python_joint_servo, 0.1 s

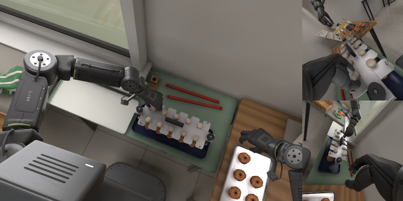R joints 105 93 -114 108 117 -57 -55, 410 -378 1032, 0 0 -100, 50 86 0, 24, tips 13 21 104, 20 58 106, 5 58 105, -9 34 56, -18 33 50. L joints 80 30 -107 98 98 -36 -32, 449 -7 923, 0 0 -100, 1 100 0, 18, tips 12 -18 104, 13 -61 105, 6 -37 62, -8 -34 56, -18 -33 50. Torso joints 800. Base. Camera 159 -131 1839, 32 15 -93, 38 -92 -2
right.servo_j([1.833, 1.620, -1.983, 1.889, 2.034, -1.000, -0.957])
right.gripper.move(0.024)
right.move_thumb(0.013, 0.021, 0.104)
right.move_index(0.020, 0.058, 0.106)
right.move_middle(0.005, 0.058, 0.105)
right.move_ring(-0.009, 0.034, 0.056)
right.move_little(-0.018, 0.033, 0.050)
left.servo_j([1.401, 0.522, -1.861, 1.703, 1.715, -0.630, -0.562])
left.gripper.move(0.018)
left.move_thumb(0.012, -0.018, 0.104)
left.move_index(0.013, -0.061, 0.105)
left.move_middle(0.006, -0.037, 0.062)
left.move_ring(-0.008, -0.034, 0.056)
left.move_little(-0.018, -0.033, 0.050)
torso.move(0.800)
base.move(0.000, 0.000, 0.000)

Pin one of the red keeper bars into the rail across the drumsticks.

right.servo_j([1.833, 1.621, -1.983, 1.890, 2.034, -1.000, -0.956])
right.gripper.move(0.025)
right.move_thumb(0.013, 0.021, 0.105)
left.servo_j([1.489, 0.568, -1.876, 1.785, 1.717, -0.637, -0.469])
left.move_thumb(0.012, -0.018, 0.105)
left.move_middle(0.006, -0.036, 0.061)
left.move_ring(-0.009, -0.034, 0.055)
